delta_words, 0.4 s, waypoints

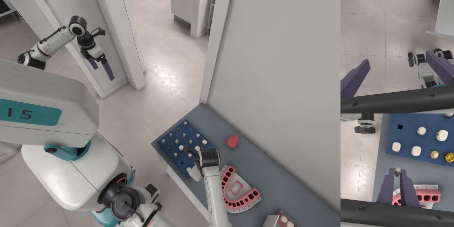R 92 813 161, -1 100 1, 73 0 69, 13. L -397 642 657, 0 100 0, 79 0 -62, 128. Base. Camera 1786, -5 86 51, 100 5 0

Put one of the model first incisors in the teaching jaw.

R right 120 down 7 near 110 ccw 4 tipright 1 close 4 L right 0 tipaway 0 B500500500
